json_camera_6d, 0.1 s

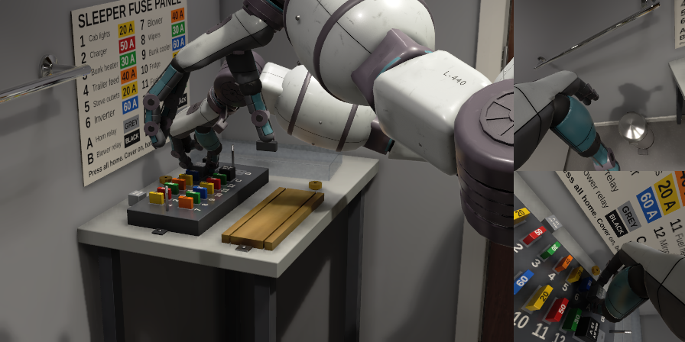R -115 -12 1742, 13 75 65, -91 -17 38, 7, tips 20 40 152, 27 78 155, 9 56 78. L -59 -54 1151, 1 95 32, 100 -1 0, 119, tips 21 13 152, 30 -130 154, 6 -130 154. Base. Camera 1408, -1 -95 -31
{"right": {"position": [-0.115, -0.012, 1.742], "rotation": [-0.393, 0.644, -0.656, -0.910, -0.169, 0.380], "gripper": 0.007, "thumb": [0.020, 0.040, 0.152], "index": [0.027, 0.078, 0.155], "middle": [0.009, 0.056, 0.078]}, "left": {"position": [-0.059, -0.054, 1.151], "rotation": [-0.007, -0.316, 0.949, 1.000, -0.007, 0.005], "gripper": 0.119, "thumb": [0.021, 0.013, 0.152], "index": [0.030, -0.130, 0.154], "middle": [0.006, -0.130, 0.154]}, "base": [0.000, 0.000, 0.000]}

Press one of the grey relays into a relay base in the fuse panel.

{"right": {"position": [-0.114, 0.002, 1.750], "rotation": [-0.383, 0.646, -0.660, -0.913, -0.155, 0.379], "gripper": 0.000, "thumb": [0.026, 0.071, 0.140], "index": [0.029, 0.046, 0.141], "middle": [0.009, 0.056, 0.078]}, "left": {"position": [-0.062, -0.056, 1.153], "rotation": [-0.007, -0.314, 0.950, 1.000, -0.007, 0.005], "gripper": 0.119, "thumb": [0.021, 0.013, 0.152], "index": [0.030, -0.130, 0.154], "middle": [0.006, -0.130, 0.154]}, "base": [0.000, 0.000, 0.000]}
